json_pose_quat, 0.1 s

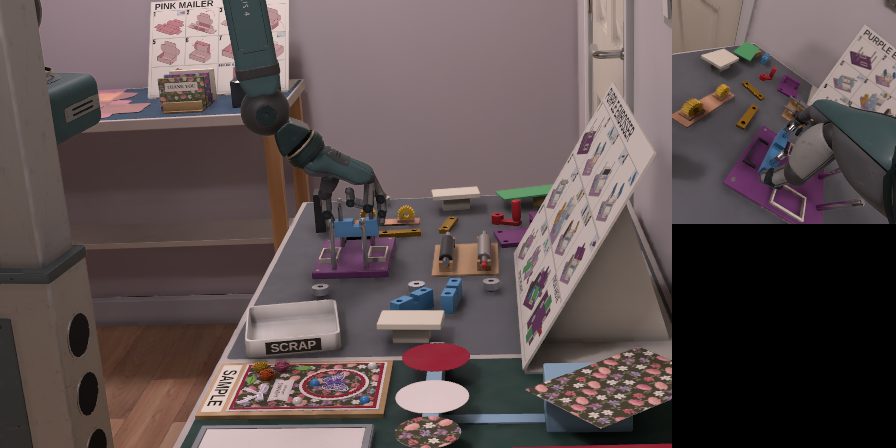R 253 -460 57, 20 -1 -98, 11 -99 3, 44, tips 15 7 124, 15 86 125, 6 45 63. Base. Camera -1421 -874 591, 92 25 -30, 23 -97 -8
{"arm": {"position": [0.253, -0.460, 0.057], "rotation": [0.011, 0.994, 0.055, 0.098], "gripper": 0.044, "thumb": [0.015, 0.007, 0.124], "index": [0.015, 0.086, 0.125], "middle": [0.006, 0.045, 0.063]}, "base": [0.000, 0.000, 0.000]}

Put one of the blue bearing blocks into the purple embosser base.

{"arm": {"position": [0.253, -0.460, 0.040], "rotation": [0.012, 0.994, 0.055, 0.098], "gripper": 0.029, "thumb": [0.017, 0.033, 0.121], "index": [0.017, 0.061, 0.123]}}
